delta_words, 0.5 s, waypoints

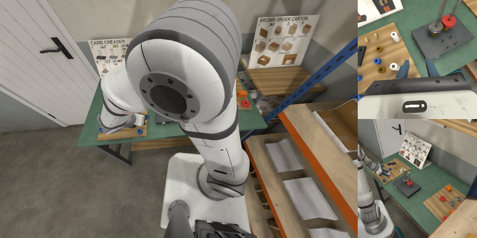R -187 521 344, 19 76 62, 96 -1 -28, 43. Base. Camera 646, 0 85 53, 100 0 0

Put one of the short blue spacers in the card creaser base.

R left 39 down 56 near 40 ccw 14 close 1 B500500500
